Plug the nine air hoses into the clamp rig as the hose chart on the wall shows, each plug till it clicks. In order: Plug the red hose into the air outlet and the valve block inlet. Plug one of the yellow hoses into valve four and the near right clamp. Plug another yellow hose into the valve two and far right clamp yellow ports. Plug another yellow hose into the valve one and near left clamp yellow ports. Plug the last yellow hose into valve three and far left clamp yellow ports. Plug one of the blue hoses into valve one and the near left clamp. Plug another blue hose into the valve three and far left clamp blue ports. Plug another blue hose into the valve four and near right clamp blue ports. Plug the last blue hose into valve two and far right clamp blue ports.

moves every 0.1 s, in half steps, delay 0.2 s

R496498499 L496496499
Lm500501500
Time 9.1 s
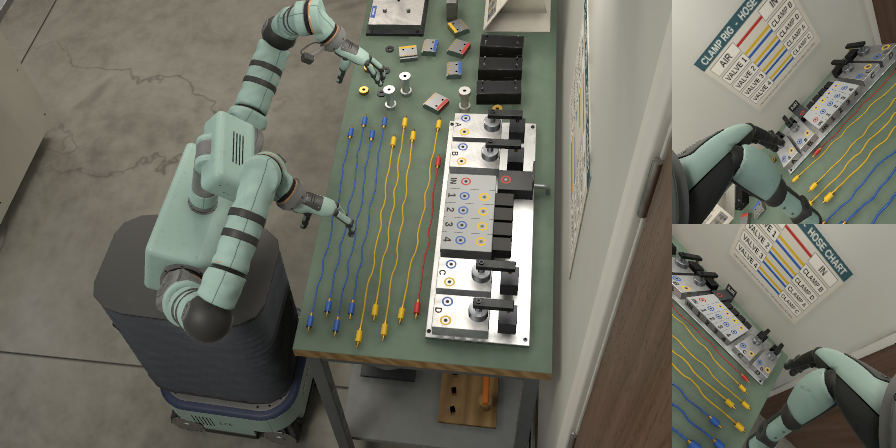C554 R456825486500600500598500481081t513490603i518589604m503590605e401811429 L473831596500600500402500519081t513510603i518411604m503410605e421834649

Li498500500m500516499
Li497500500m500537488
Li496500500m501548468
Li497500500m502537463
Li498500500m501517472
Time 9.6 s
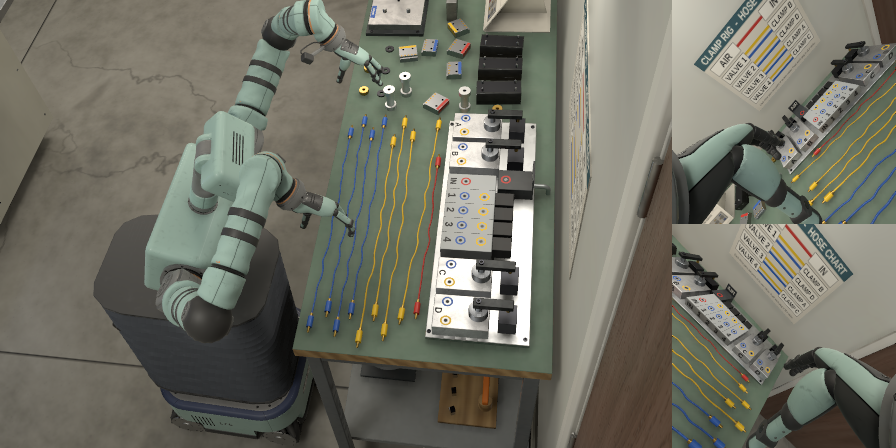C554 R456825486500600500598500481081t513490603i518589604m503590605e401811429 L473831596500600500402500519069t513510603i515411604m504446594e421834649

hold
Lm500502494
Lm500500496
Rm500499500
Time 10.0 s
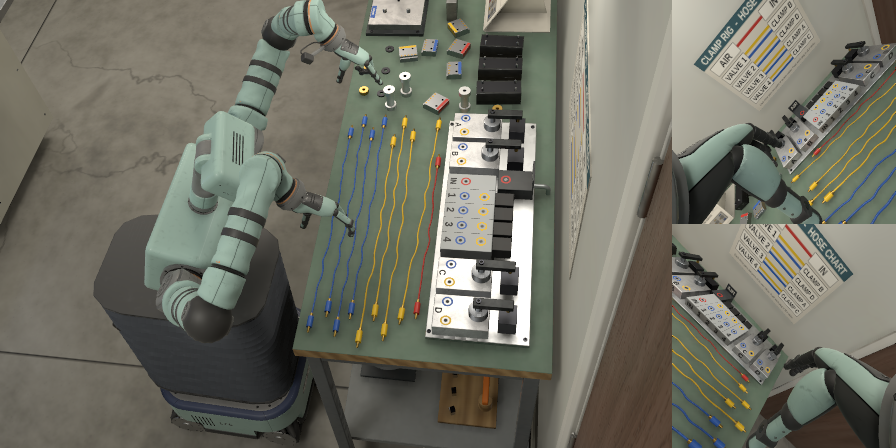C554 R456825486500600500598500481081t513490603i518589604m503590605e401811429 L473831596500600500402500519061t513511603i513411604m505464566e421834649

Ri498500500m500484499
Ri496500500m500463488
Ri496500500m501452468
Ri497500500m502463463
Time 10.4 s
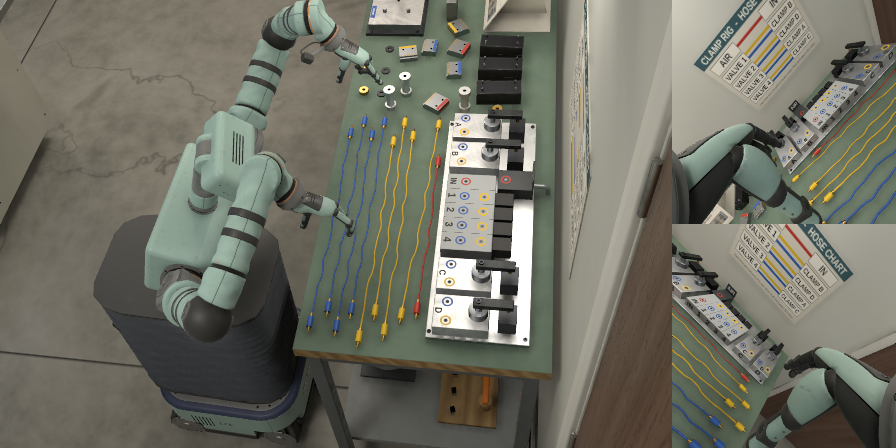C554 R456825486500600500598500481079t513490603i516589604m503573604e401811429 L473831596500600500402500519061t513511603i513411604m505463563e421834649

Rm502483472
hold
Rm500498494
Rm500500496
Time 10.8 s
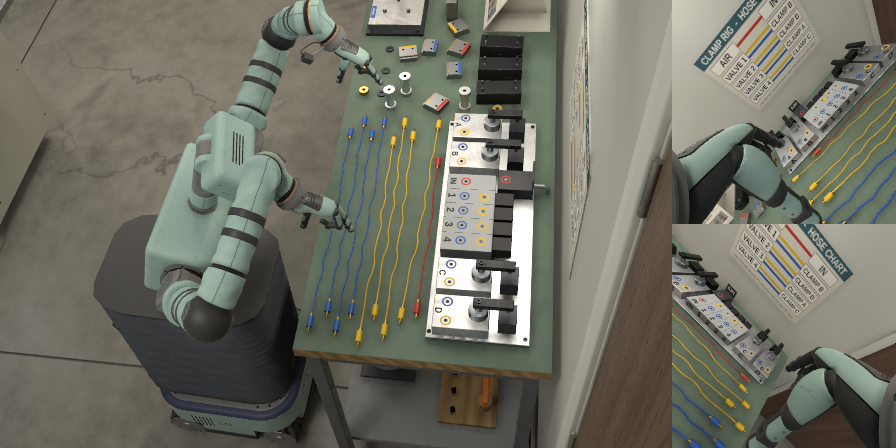C554 R456825486500600500598500481061t513489603i513589604m505537567e401811429 L473831596500600500402500519061t513511603i513411604m505463563e421834649

R496492499 L496492499
R494484498e496486501 L494484498e500488500
R494472500501500498500e489472501 L492472498501500498500e496474501
R492462500e487460503 L492462500e489460501
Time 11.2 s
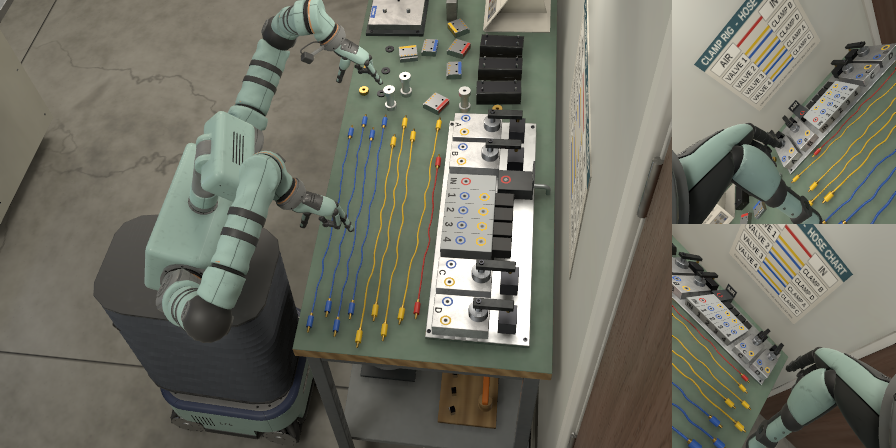C554 R456824486500600500598500481061t513489603i513589604m505537563e401810430 L473830596500600500402500519061t513511603i513411604m505463563e421833649

R492458500e486454505 L492456500e487452501
R494450498e484448506 L494448498e488446499
R499444498e485446509 L496442499e493444496
R499444498501500498500e485446509 L499444498501500498500e493446496
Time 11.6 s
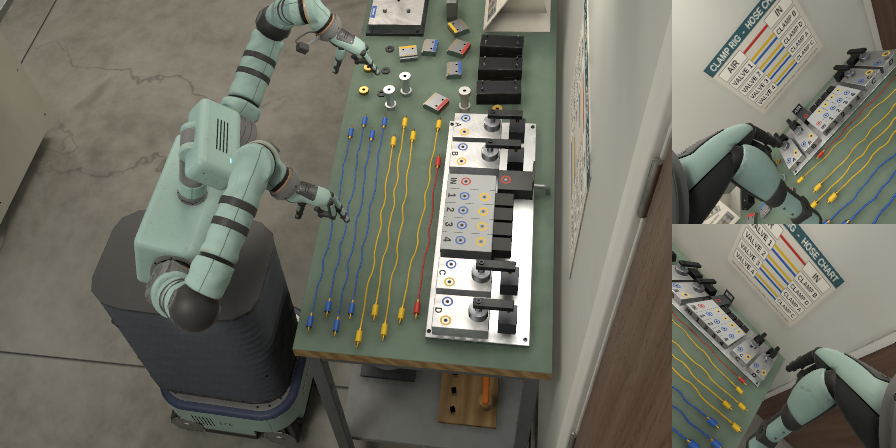C554 R454814487500600500598500481061t513489603i513589604m505537563e397799431 L472820596501600500402501519061t513511603i513411604m505463563e418823649

R499452498e486452507 L499452498e490448499
R498460499e490456506 L498458499e490452499
R498460499e492458506 L498458499e490454499
R499460498e490458506 L498460499e492456500
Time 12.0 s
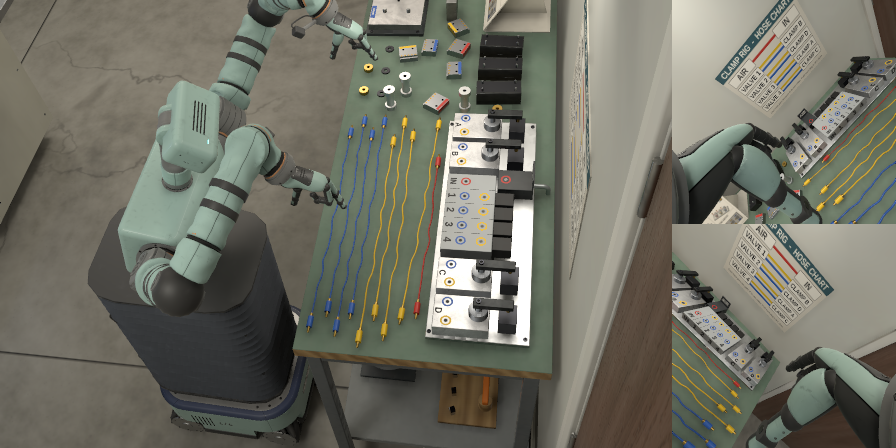C554 R454804487501600500598499481061t513489603i513589604m505537563e393788432 L472810596501600500402501519061t513511603i513411604m505463563e416811649

R499458498e490458506 L497458497e494456498
R499460498e492458506 L499458498e494456498
R497462497e493460504 L498460499e494456498
R497460497e492458506 L496458499e494456498
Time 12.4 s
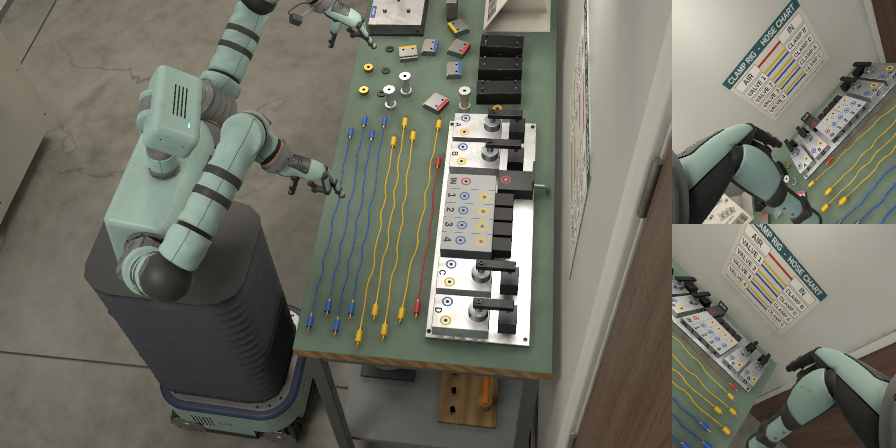C554 R455795487501600500598499481061t513489603i513589604m505537563e390778434 L472801596501600500402501519061t513511603i513411604m505463563e414801649

R498460499e494458507 L499460498e494456498
R498460499e494458507 L499460498e497456497
R499458498e494458507 L499458498e497456497
R499458498500500500500e494458507 L499458498500500500500e497456497
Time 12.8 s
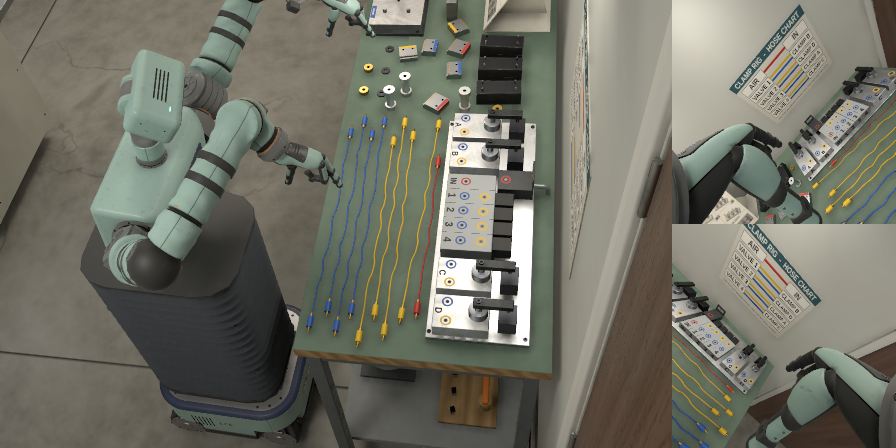C554 R455787487501600500598499481061t513489603i513589604m505537563e388768435 L472793596501600500402501519061t513511603i513411604m505463563e412791649

R499456498e494456509 L499456498e499456496
R501460498e494458507 L499458498e499458498
R501462498e497460505 L498460499e497460497
R499460498500500500500e496460507 L501458498500500500500e499460498
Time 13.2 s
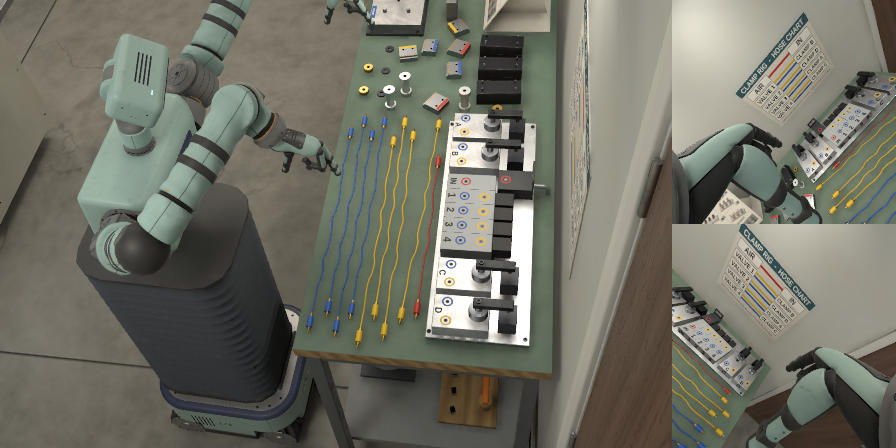C554 R455778487501600500598499481061t513489603i513589604m505537563e386759436 L473784596501600500402501519061t513511603i513411604m505463563e411782648

R499460498e496460507 L501458498e501460496
R499462498e497460505 L499462498e499462498
R499466498500500500500e497462503 L499468498500500500500e498464499
R499476498e500468500 L499476498e498468501
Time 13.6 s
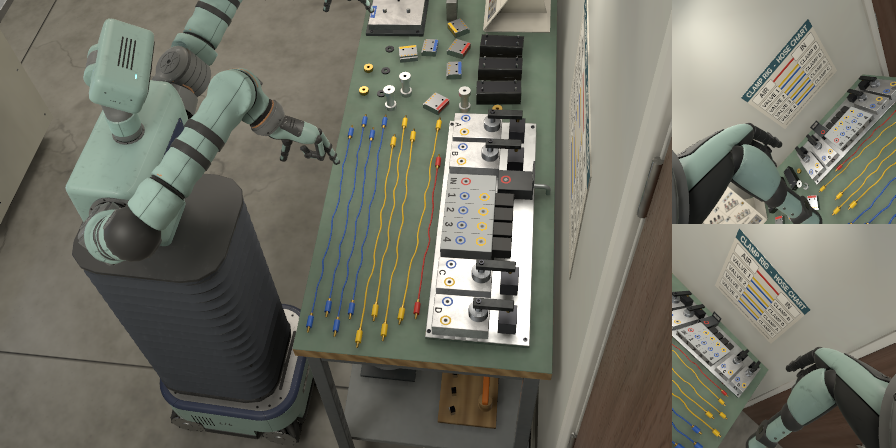C554 R455770486500600500598500481061t513489603i513589604m505537563e385750437 L473776596501600500402501519061t513511603i513411604m505463563e410773647

R500486500e502480501 L499484498
L499494498
R499498498
L498494499500500500500
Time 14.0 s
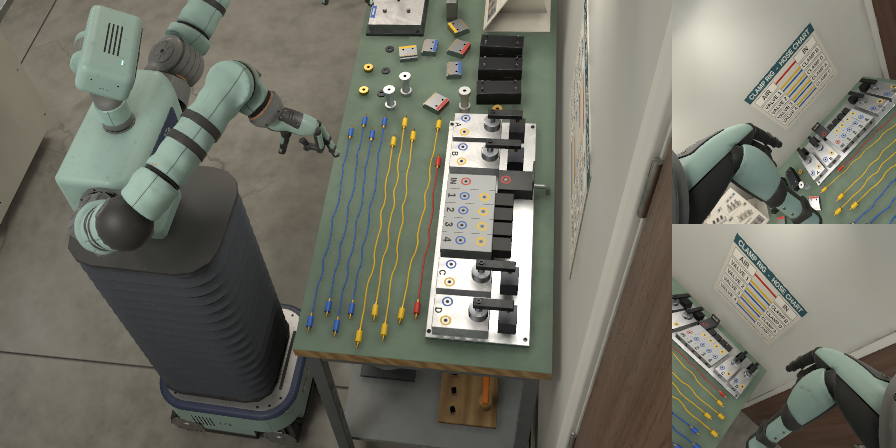C554 R456767487500600500598500481061t513489603i513589604m505537563e385745437 L473773596500600500402500519061t513511603i513411604m505463563e410768648

hold
hold
B502502500
B508509501
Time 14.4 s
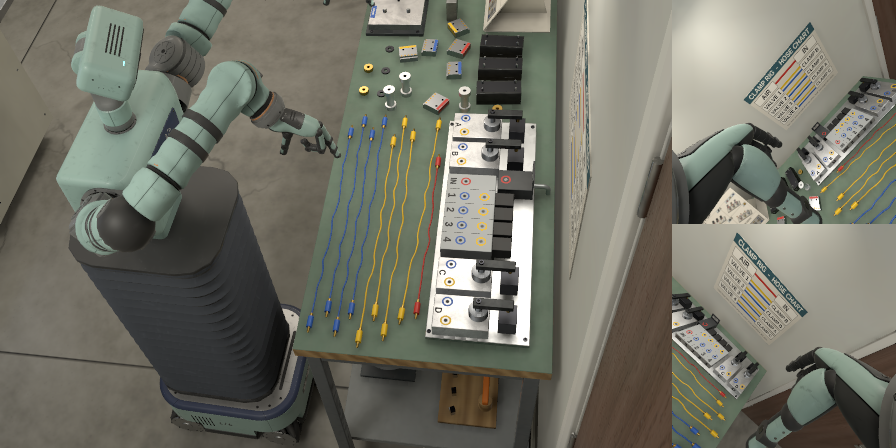C554 R456767486500600500598500481061t513489603i513589604m505537563e385745437 L474773596500600500402500519061t513511603i513411604m505463563e410769648

B518519503
R508500508499500502500 B528529504
B535537505
B538540506
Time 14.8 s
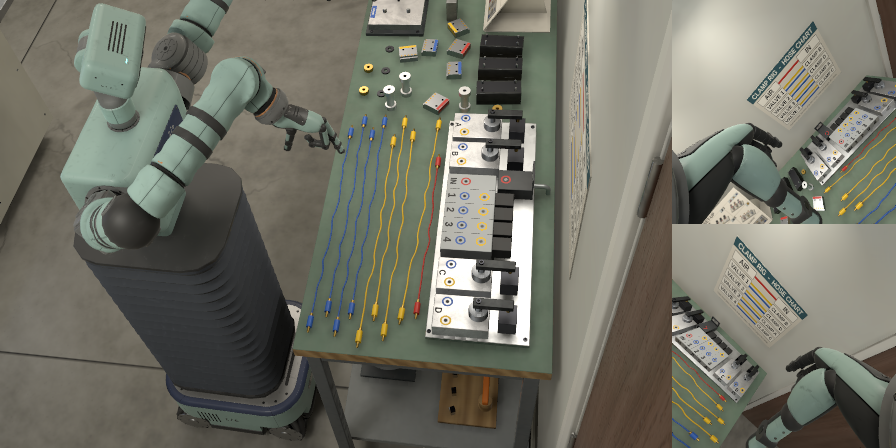C554 R462766491501600501598499482061t513489603i513589604m505537563e395745444 L479771601501600500402501518061t513511603i513411604m505463563e418769654

B538539506
B533535505
B525527504
L477486486 B515516502
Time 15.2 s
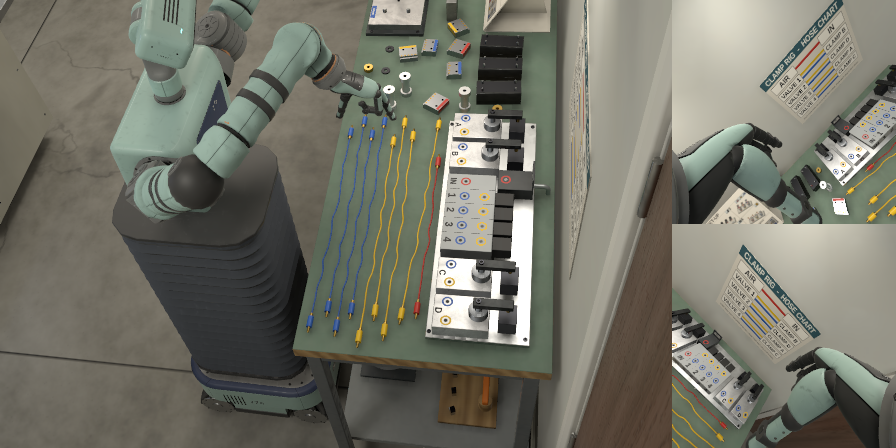C554 R487768510499600500599501483061t513489603i513589604m505537563e415745458 L502774620499600499401500517061t513511603i513411604m505463563e434769669

hold
hold
hold
hold
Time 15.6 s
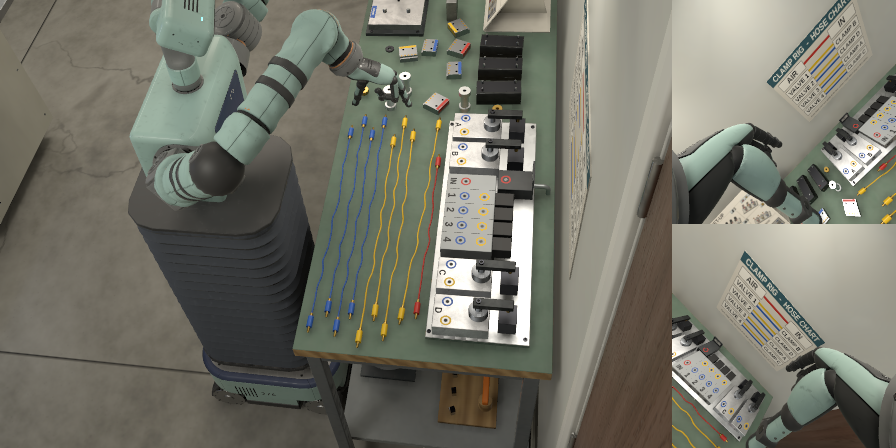C554 R488767512500600500599500484061t513489603i513589604m505537563e418745460 L503772622501600500401501516061t513511603i513411604m505463563e438768673

hold
hold
hold
hold
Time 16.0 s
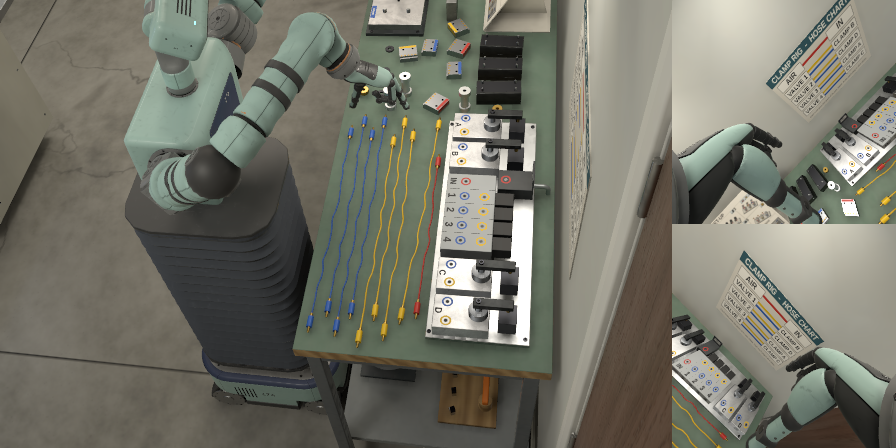C554 R489767512500600500599500484061t513489603i513589604m505537563e419745462 L504773622500600500401500516061t513511603i513411604m505463563e439769672

hold
hold
L499498498
L506510493504502501500
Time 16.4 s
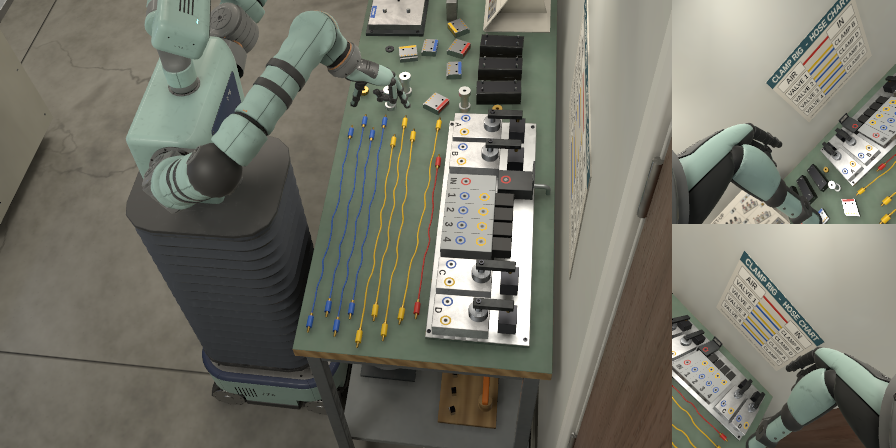C554 R488767512500600500599500484061t513489603i513589604m505537563e419745461 L503773622500600500401501516061t513511603i513411604m505463563e438769673

L514528485510504503500
L520552472516508502500e537522485
L524576457520514501500e553540481
L527598445522518502500e562556475
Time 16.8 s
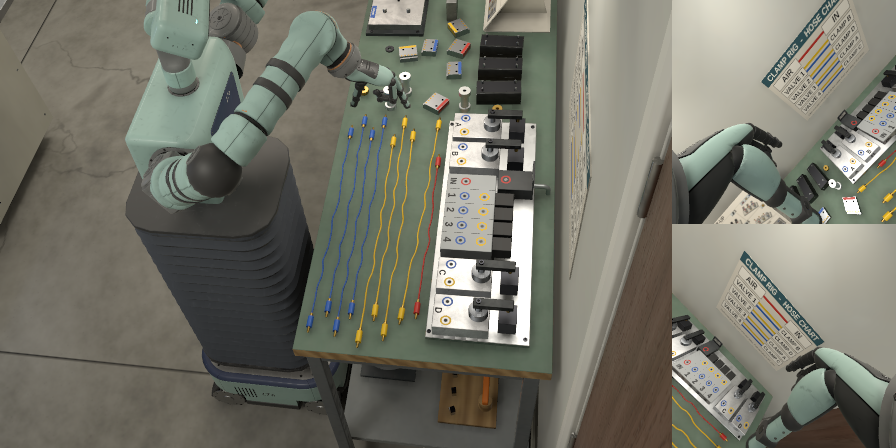C554 R489767513500600500599500484061t513489603i513589604m505537563e419745461 L506780619499600507402498520061t513511603i513411604m505463563e443771671

L522618438522520502500e565574472
L515632434518524503500e564596469
L505640433512524501500e553616470
L491642438504522499500e538634473
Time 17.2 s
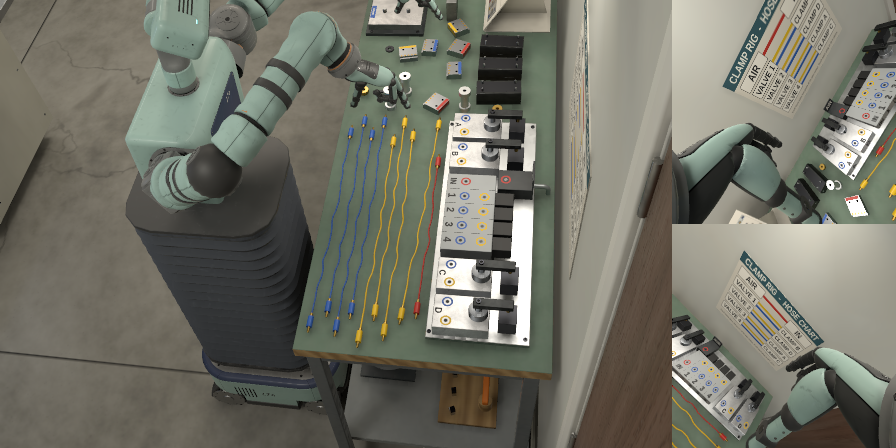C554 R489767512500600500599500484061t513489603i513589604m505537563e419745461 L512805607500597523406492534061t513511603i513411604m505463563e456787665

L477634444496518499500e519648474
L468622456490512499500e498650477
L463604468486506498500e476642479
L464588480484498498500e463630482
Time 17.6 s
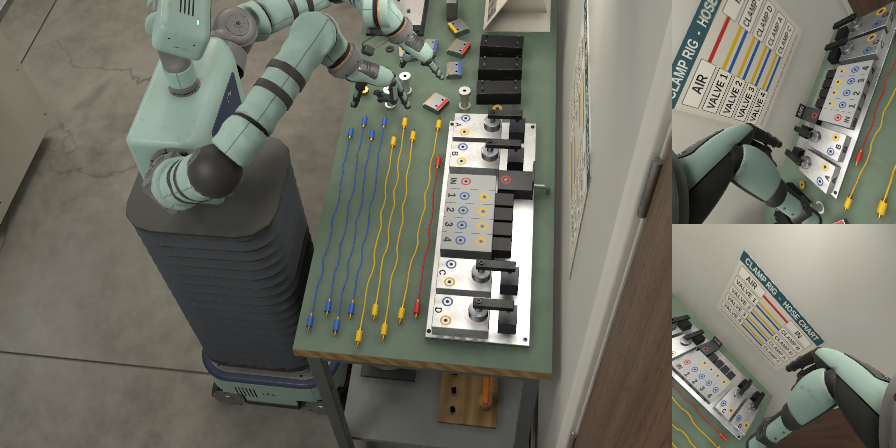C554 R489767512500600500599500484061t513489603i513589604m505537563e419745461 L509835595503598521412493546061t513511603i513411604m505463563e460817660

L466572489486494498500e457612483
L472554497488492499500e457590485
L479536503490492499500e462562488
L484522504494494500500e475538493
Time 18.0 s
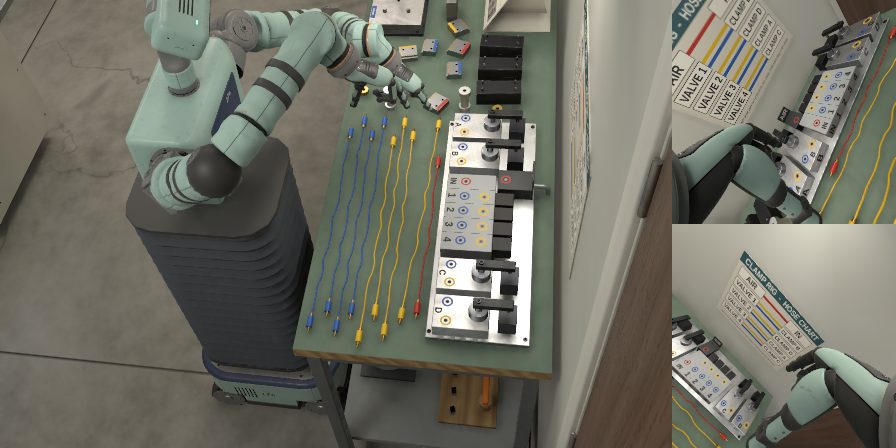C554 R489767512500600500599500484061t513489603i513589604m505537563e419745461 L502852592504599510410499544061t513511603i513411604m505463563e451842657

Le491516496
hold
hold
hold
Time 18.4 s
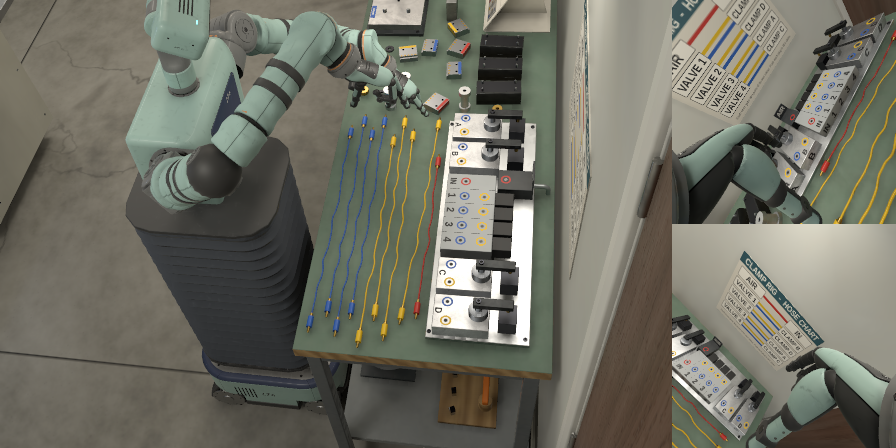C554 R489767512500600500599500484061t513489603i513589604m505537563e419745462 L500855592503600507409500541061t513511603i513411604m505463563e448847656

hold
hold
hold
L496494499
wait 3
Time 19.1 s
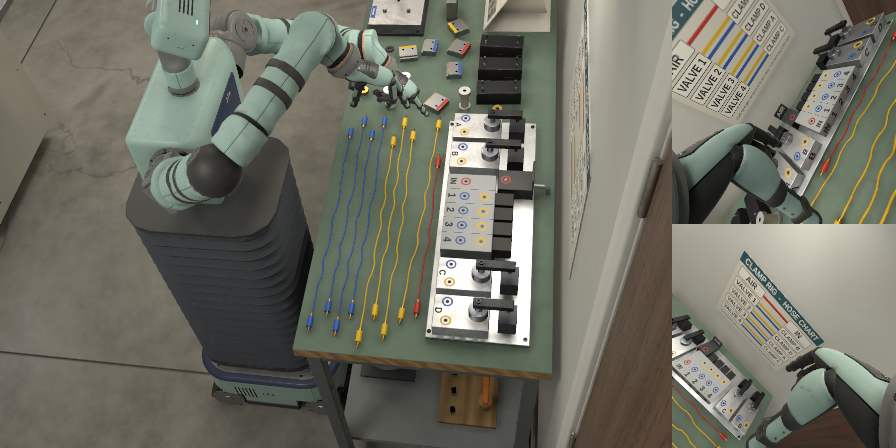C554 R489767512500600500599500484061t513489603i513589604m505537563e419745461 L500854592503600508409500541061t513511603i513411604m505463563e448847656

R496498499502500501500
R496500499508500502500
R492504500517498506500
R489508503526496511500
R492514514538498512500
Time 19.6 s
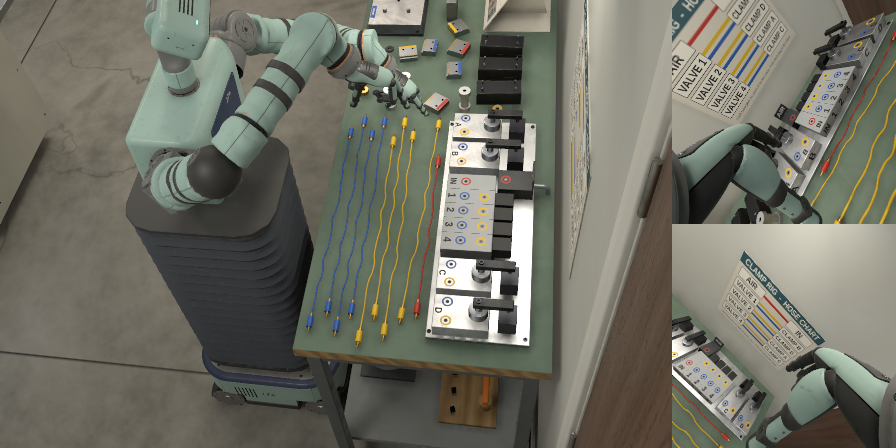C554 R489767513498600504599502484061t513489603i513589604m505537563e419747460 L500854592503600508409500542061t513511603i513411604m505463563e448847656

R498522541548500513500e518534478
R500528570556500515500e526534488
R499530593563504521500e533538494
R493526606572508527500e538546496
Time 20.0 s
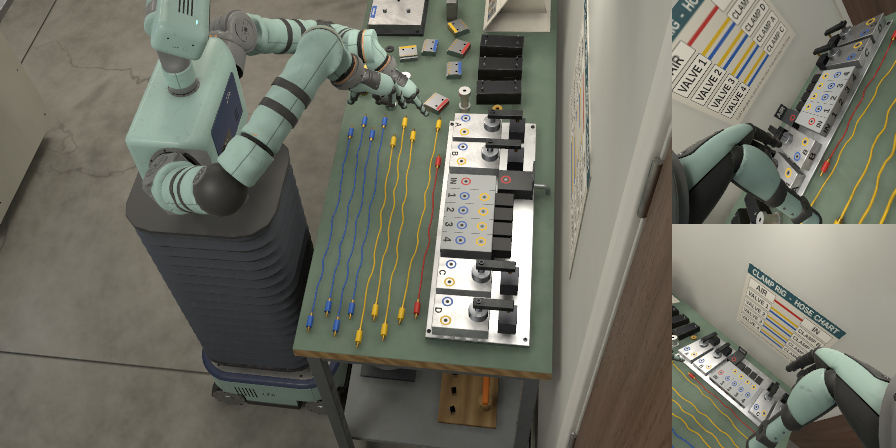C554 R488772520489593534598516488061t513489603i513589604m505537563e423754455 L500854592503600508409500542061t513511603i513411604m505463563e448847656

R487516612581512538500e541554494
R482502607592516551500e541564492
R483484597601522566500e541572492
R488468579606526584500e539582492
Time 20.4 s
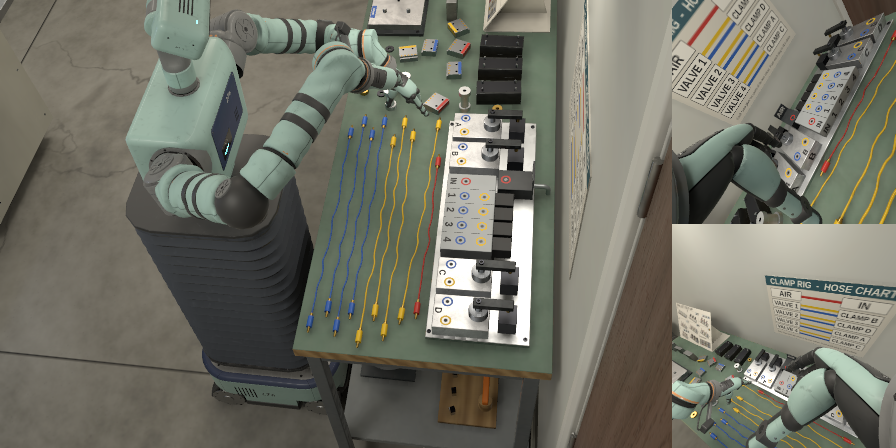C554 R486775545475557578590543497061t513489603i513589604m505537563e431764455 L500854592503600508409500542061t513511603i513411604m505463563e448847656

R500456556611528599500e535586493
R518452525613528614500
R541460494613526629500
R561482464616524640500
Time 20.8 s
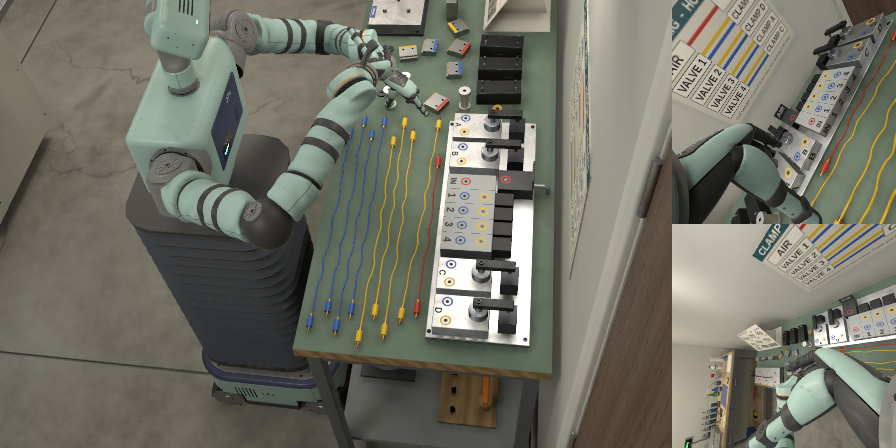C554 R486765561487468594550580534061t513489603i513589604m505537563e438781453 L500855592503600508409500542061t513511603i513411604m505463563e448847656

R576512437617522646500
R581550418618518649500
R578592409620518649500e492622500
R564628407619520647500e482612499
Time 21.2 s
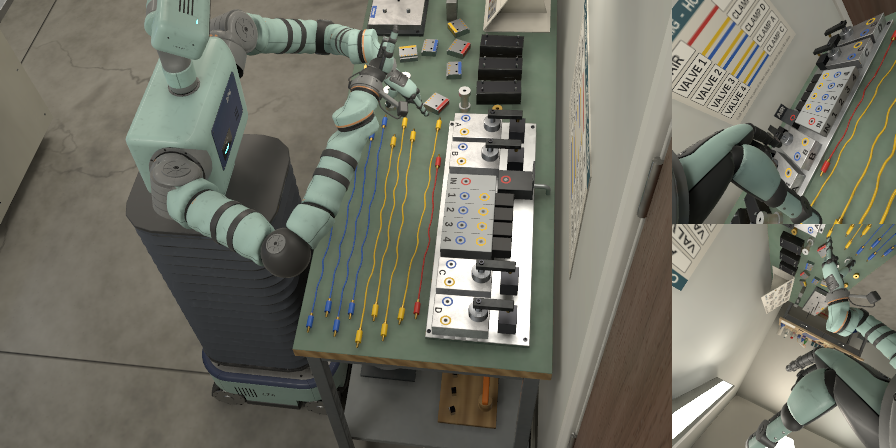C554 R503763549564433538488539591061t513489603i513589604m505537563e440805451 L500854592503600508409500542061t513511603i513411604m505463563e448847656

R539654413616524640500e472610503
R511668418607530629500e464606505
R489660416588540614500
R474642410562546595500e459574500
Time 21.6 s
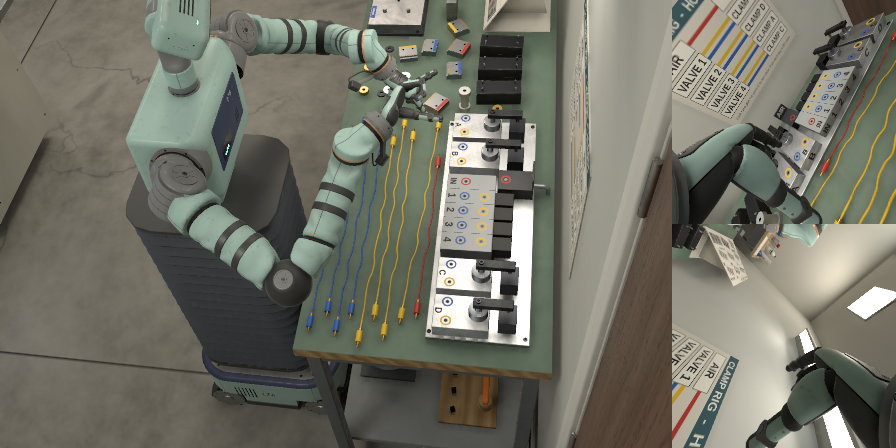C554 R516796528598519497513447584061t513489603i513589604m505537563e434828451 L500854592503600508409500542061t513511603i513411604m505463563e448847656

R460622409539546580500e459560498
R448608414527542571500e459550498
R438596422520536565500e461544500
R433584433514532557500e463538501
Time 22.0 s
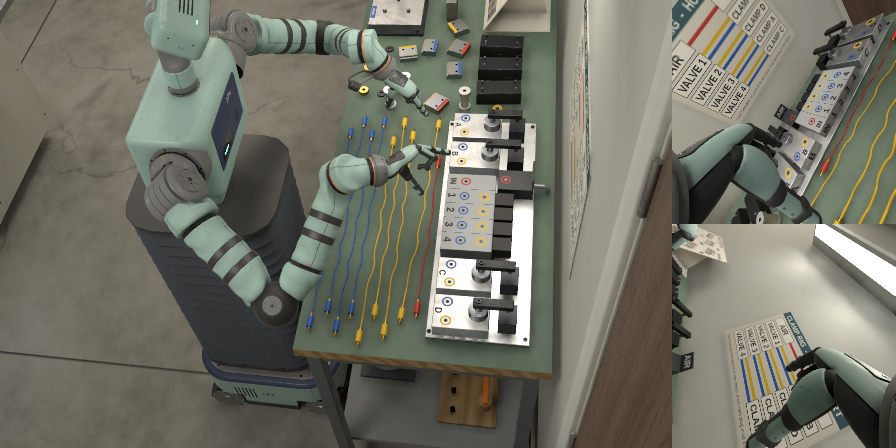C554 R509828509562578492573447543061t513489603i513589604m505537563e424842450 L500854592503600508409500542061t513511603i513411604m505463563e448847656

R433570441508528550500e467532500
R436556450505522543500e471526501
R443546458503518538500e475522502
R451534465500514531500e479516501
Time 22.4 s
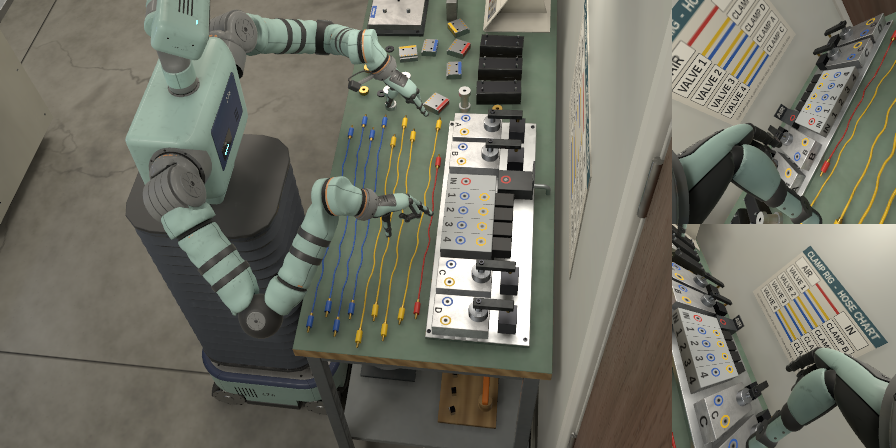C554 R493846495525597492595477520061t513489603i513589604m505537563e415850450 L500854592503600508409500542061t513511603i513411604m505463563e448847656

R460524471498510522500e484512500
R468518479498508516500e487510501
R480510489499504510500e494506500
R491502496498502506500e500502500
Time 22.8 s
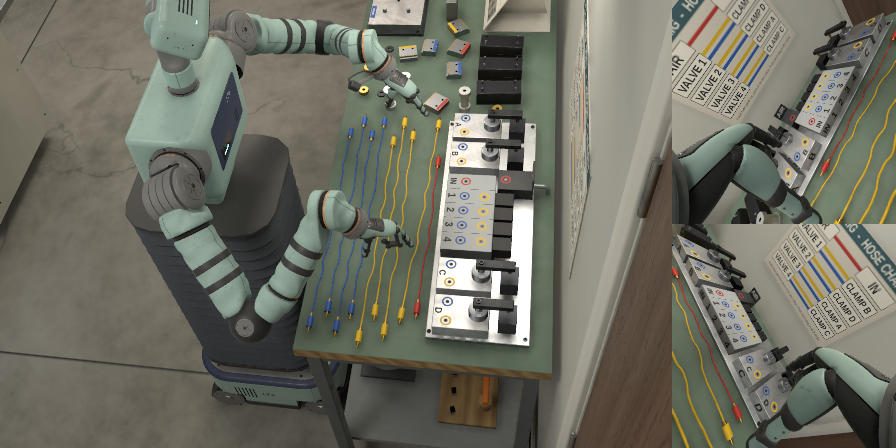C554 R483854487505600492599496511061t513489603i513589604m505537563e411853450 L500855592503600508409500542061t513511603i513411604m505463563e448847656

hold
hold
hold
hold
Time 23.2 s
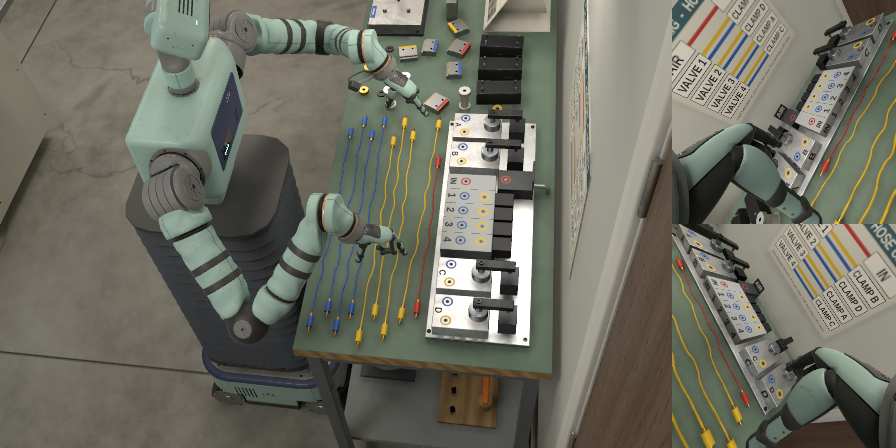C554 R481855486501600491600500510061t513489603i513589604m505537563e411853450 L500854592503600508409500542061t513511603i513411604m505463563e448847656

R496494501
hold
hold
hold
R506512500485506500500t500505501i500495501 L505512497514494495500t500495501i500505501
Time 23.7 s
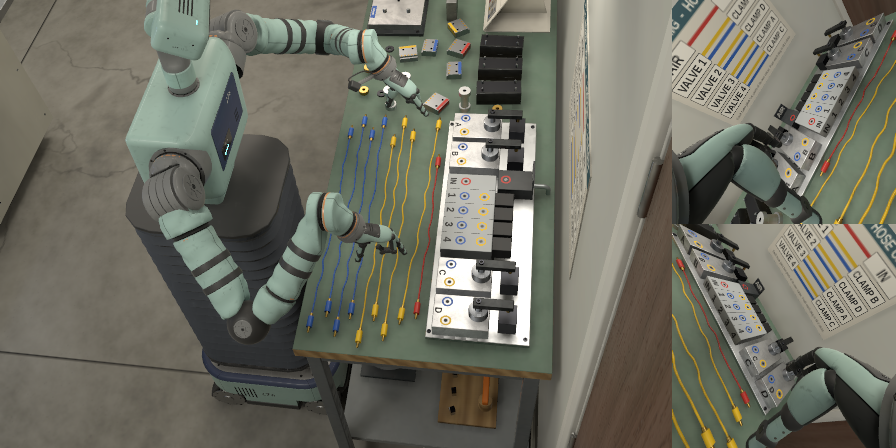C554 R481855486501600491600500510061t513489603i513589604m505537563e411853449 L500854592503600508409500542061t513511603i513411604m505463563e448847656

R515526500473510501500t500511501i500489501 L510528492527490491500t500489501i500511501
R521536497467512500500t500512501i500488501 L517536490534488490500t500488501i500511501
R524540496465512499500t500513500i500487500 L520540487534488490500t500487500i500512500
R526546496465512501500t500512500i500487500 L522544487534488490500t500488500i500513500
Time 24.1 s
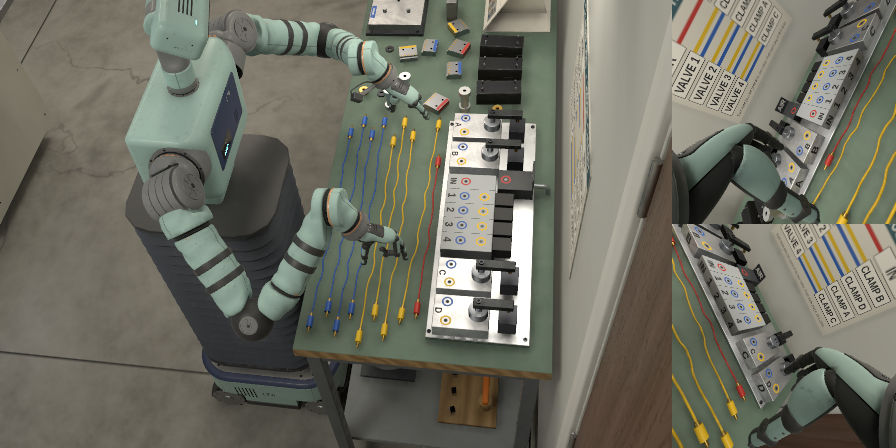C554 R484860485499597475600502503046t513499605i513579605m505537563e414853452 L503860591507597524407498536047t513501605i513421605m505463563e451847651

R528550497467512502500t500512500i500487500 L522548487532490488500t500488500i500513500
R528552497465514499500t500513500i500488500 L524552488532490488500t500487500i500512500
R528552495465514499500t500511500i500489500 L524554486532488490500t500489500i500512500
R530556495467512500500t500509500i500495500 L524556486532490490500t500492500i500505500
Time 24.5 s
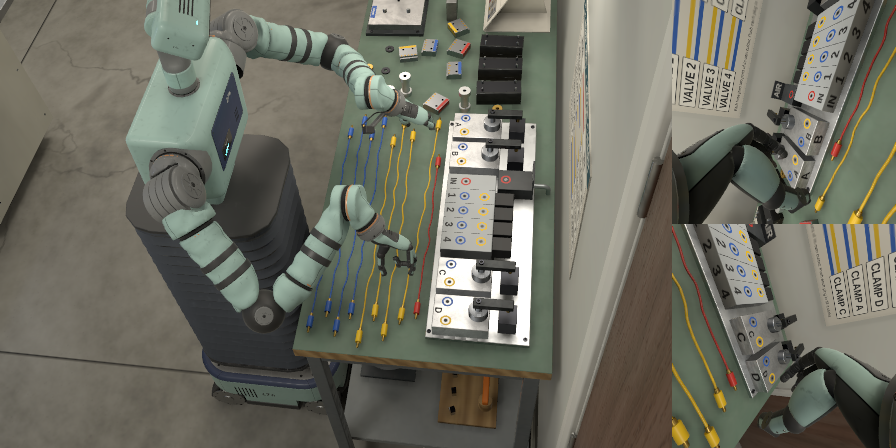C554 R491871483494587451600503492025t513513605i513564605m505537563e419855458 L509871589511587549404498527025t513487605i513436605m505463563e454850641

R528560495469510500500t500504500i500495500 L522560487532490490500t500496500i500505500
R519564497475508500500t500503500 L517564492523492492500t500497500
R511562499486504498500t500504499i500495499m500500499e512500516 L507562496514496495500t500500499i500501500
R502558501492502498500t501516495i502484495m500500497e506498508 L501556498507498498500t501489497i501511497m500500498
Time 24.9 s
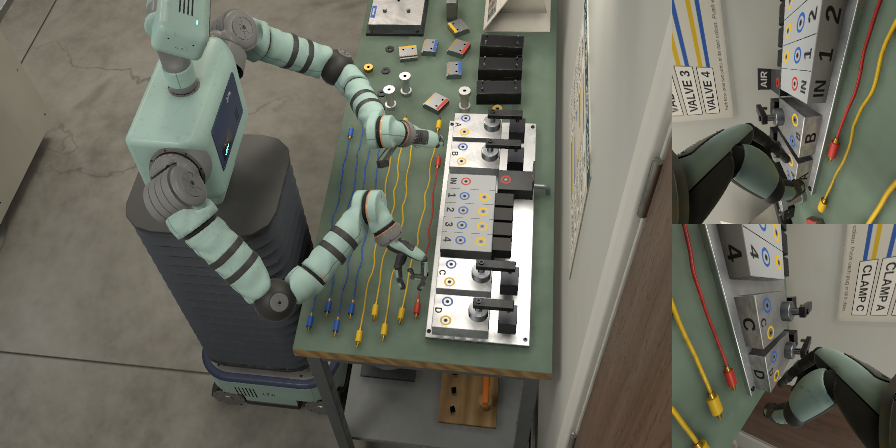C554 R497884482488573433599501483014t513520605i513557605m505537563e424856465 L514884587512573567402499518014t513480605i513443605m505463563e456853630

R498548501t500503499i500497499m500500499 L498548499502500499500t500498500i500501500m501500500
R496526501500500500500t501510497i501491497m500500499 L498528501t500493499i500507498m500500499
Rt499493503i498509503m500500501 L498508501t501484495i502515494m500500498
Rm500500501 Lt499502501i499497501m500500501
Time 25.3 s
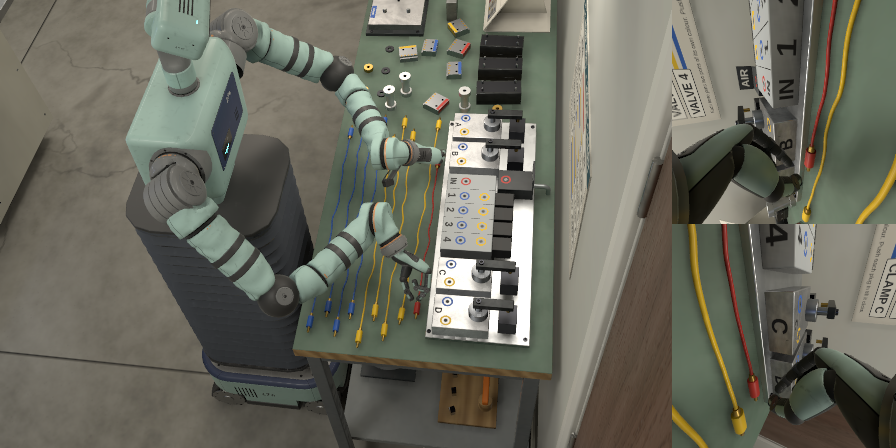C554 R497895481487571430598500482001t513529602i514548603m505537561e425856466 L514895587512570570402500518007t513475604i514447605m505463562e456854628

R500498500t499493502 Lm500500501
hold
Ri500501500
R498498501501500498500 L498498499499500498500
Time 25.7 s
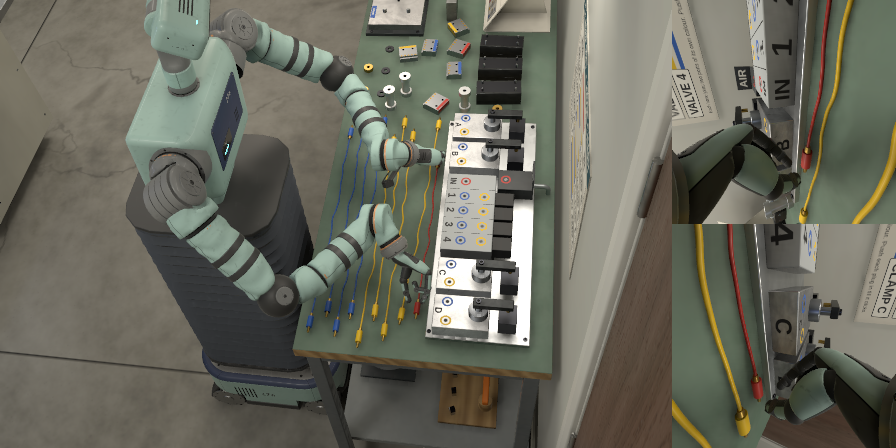C554 R497895481487571430598500482010t512524605i513555606m505537562e425856466 L514895587512570570402500518008t512475604i513446605m505463562e456854628

R498504499504498486500 L500504500493502488500
R498512499507498475500 L504512501485504478500e500494523
R496514499508498471500 L502514501480504474500
R496514499508498471500 L499514502482504475500
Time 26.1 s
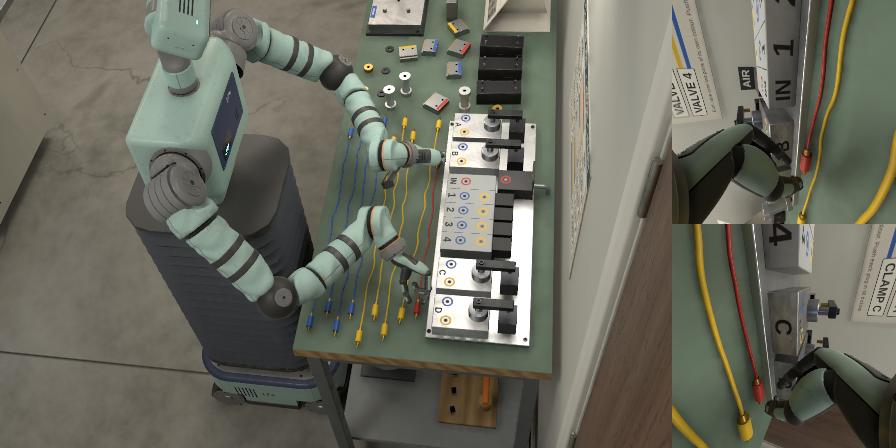C554 R497897482495573432598491483010t512523604i513555605m505537562e423856464 L515897587520573566402509519010t512477605i513445605m505463562e455853630

R496512501507498475500 L498512501485504479500
R496510499505498483500 L496510501489504485500
R498506499503498490500 L498506501494502492500
R498504499501500498500 L499504502501500498500
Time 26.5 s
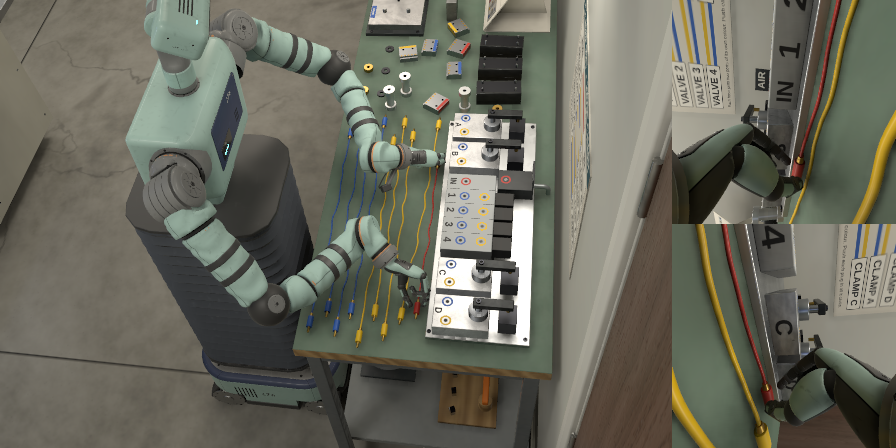C554 R497900481509576436595474483010t512523604i513555605m505537562e419858462 L516900586533576556406527519010t512477605i513445605m505463562e453854635

R498502501494502507500 L498502499509498504500
R498500501490504516500 L496502499516498510500t501501500
R499500502487504519500 L498502499517496513500
R499500504487502519500e522496520 L496502499517496515500
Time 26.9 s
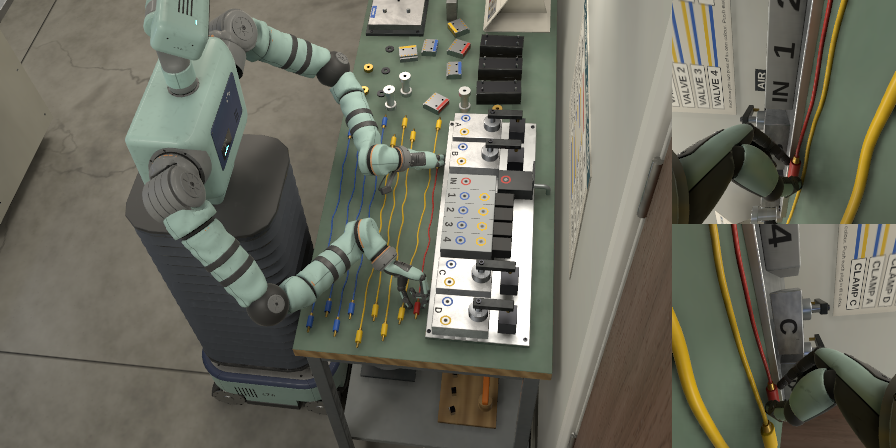C554 R497901481505574433596478483010t512523604i513555605m505537562e420858464 L515901586530574561405523520009t512475604i513445605m505463562e453855632

R497500503493502519500 L494502500512498518500t502503501
R495500503501500519500 L491500502506500518500t502504501
R493498502502500515500 L491500504503500513500
R494498500502500509500t500503500i500497500 L491500504502500509500t502500501i500503500
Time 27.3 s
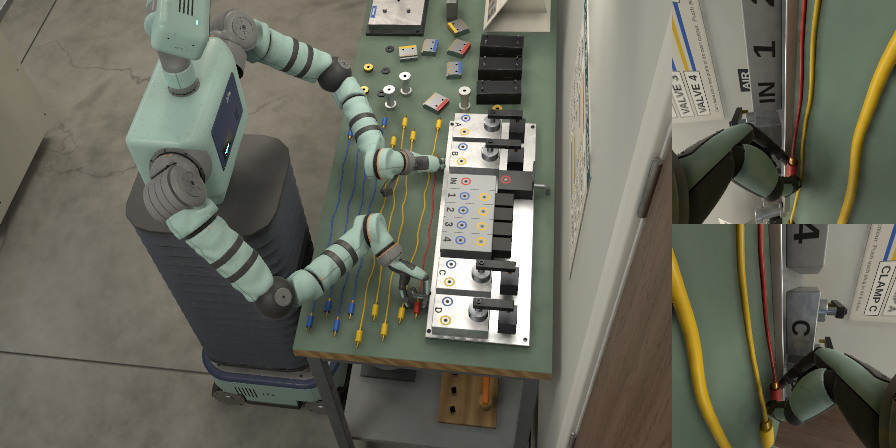C554 R497902482494570429598491483010t512523604i513555605m505537562e423858466 L514902586520571568402509520009t511475604i513444606m505463562e454855629

R498500499502504501500t500505500i500495500 L496502501501496502500t501496500i500506500e504498493
R502502499499506496500i500495500 L500504500499494496500t501496500
Rt501505500i501494500 L501504502t502495500i501506500
Rt502505500i501494500 L501502502t503495500i501505500
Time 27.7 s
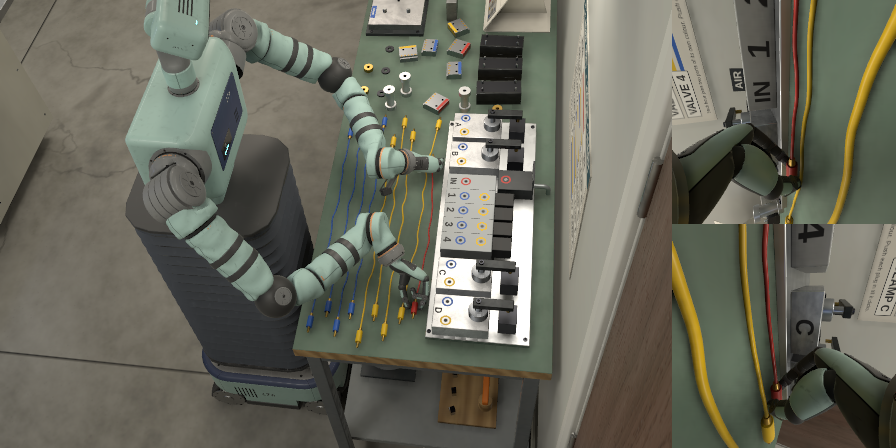C554 R496902482491571430598494481005t511527604i513552606m505537562e423858468 L513902587517571569402507518005t510474604i513449606m505463562e454855628

Rt502503499i500496499 Lt504497500i501504499
Rt503507498i501493497m500500498 Lt504491498i501510497m500500499
Rt503511496i502489495m500500497 Lt505487496i502514495m500500497
R499498502 Lt505486496i502514495
